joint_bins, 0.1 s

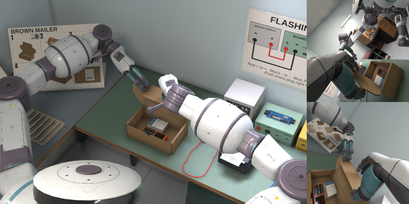R joints 137 27 -88 109 54 -55 50, 769 158 223, 34 15 -93, 66 66 35, 68, tips 21 14 153, 29 102 155, 6 102 154. L joints -45 125 82 67 161 -87 -113, 807 325 189, 18 -54 -82, 46 78 -42, 68, tips 22 -14 153, 30 -103 154, 6 -103 155. Torso joints 271. Base. Camera -203 -472 1306, 59 43 -69, 56 -83 -4

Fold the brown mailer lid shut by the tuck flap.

126 132 128 126 137 143 108 146 128 128 128 128 128 128 128 128 128 128 128 128 128 128 128 128 144 128 128 128 129 129 128 128 128 128 128 128 128 128
